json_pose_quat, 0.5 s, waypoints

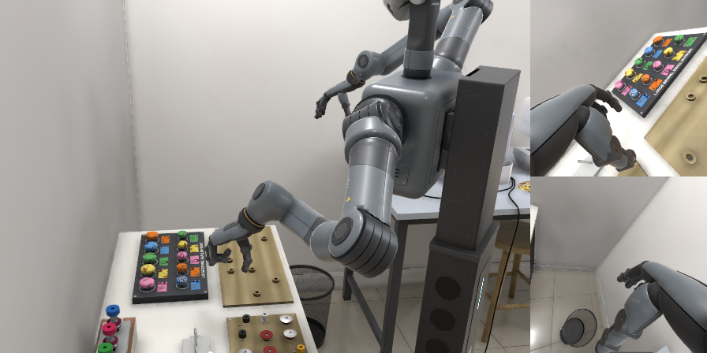R 443 -413 306, 0 0 -100, 100 0 0, 96, tips 17 -13 122, 29 106 123, 6 107 125, -18 107 121. L 356 316 119, 1 0 -100, -92 -38 -1, 46, tips 17 -4 122, 27 -89 123, 6 -44 75, -13 -40 67. Base. Camera -337 1243 818, 50 -78 -37, -84 -54 2
{"right": {"position": [0.443, -0.413, 0.306], "rotation": [0.000, -0.707, -0.707, -0.001], "gripper": 0.096, "thumb": [0.017, -0.013, 0.122], "index": [0.029, 0.106, 0.123], "middle": [0.006, 0.107, 0.125], "ring": [-0.018, 0.107, 0.121]}, "left": {"position": [0.356, 0.316, 0.119], "rotation": [0.001, -0.832, 0.555, -0.003], "gripper": 0.046, "thumb": [0.017, -0.004, 0.122], "index": [0.027, -0.089, 0.123], "middle": [0.006, -0.044, 0.075], "ring": [-0.013, -0.040, 0.067]}, "base": [0.000, 0.000, 0.000]}

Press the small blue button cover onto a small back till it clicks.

{"right": {"position": [0.444, -0.413, 0.306]}, "left": {"position": [0.351, 0.316, 0.120], "rotation": [0.000, -0.832, 0.555, -0.001], "index": [0.027, -0.089, 0.124], "middle": [0.006, -0.043, 0.074], "ring": [-0.013, -0.040, 0.066]}}
